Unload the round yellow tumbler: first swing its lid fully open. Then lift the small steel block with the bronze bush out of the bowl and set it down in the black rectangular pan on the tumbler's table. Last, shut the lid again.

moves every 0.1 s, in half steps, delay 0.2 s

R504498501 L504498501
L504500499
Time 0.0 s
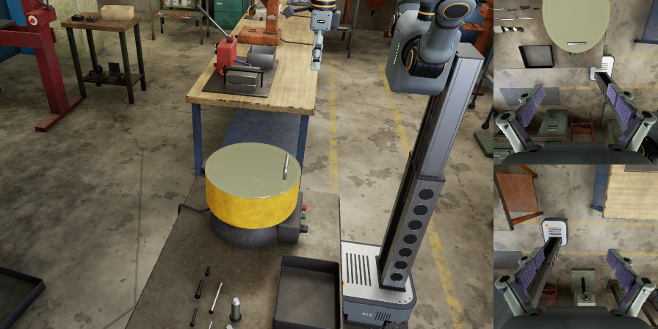C534 R586607711500600500516500599106e667540709 L551592521500600500516500599106e632545516

L503502494502504500500
L504510484504512501500
L504518472508520503500
L503530460510528503500
L501542450511536506500
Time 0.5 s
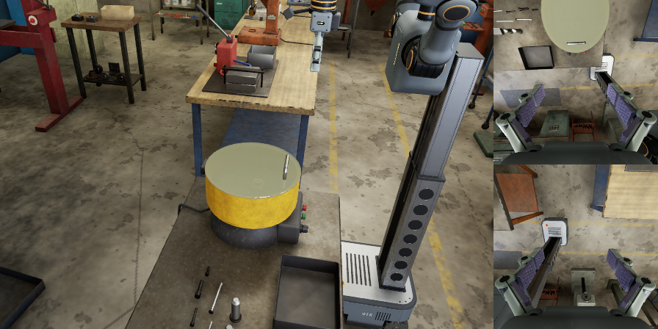C534 R586607711500600500516500599106e667540709 L551594519500600502521498598106e632547513

L499556443513544506500
L499570443515552508500
L497582447517558510500
L494596455519564513500
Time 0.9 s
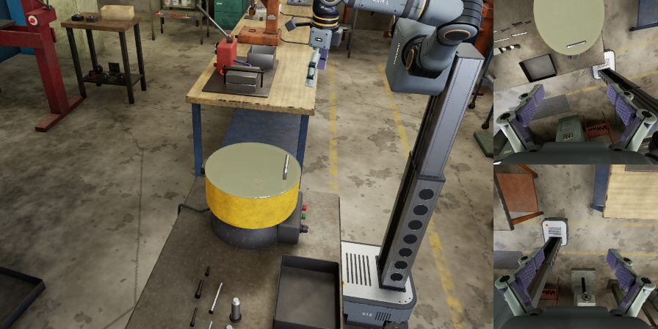C534 R586607711500600500516500599106e667540710 L551603510498599511545491589106e633559502

L491608464520568515500
L487616480520570517500
L484622496519570521500
L480622512517568522500
